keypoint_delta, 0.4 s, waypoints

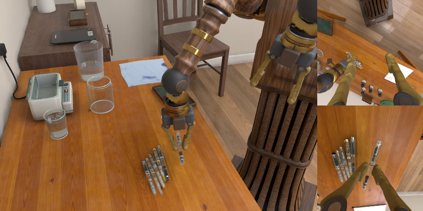R 62 600 645, 9 99 -7, 99 -9 6, 12. L 273 375 598, -14 98 11, 83 18 -52, 77. Camera 666, 0 58 81, 100 0 0

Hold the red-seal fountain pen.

R500435534616459439584441425 L459552480396481567488471513
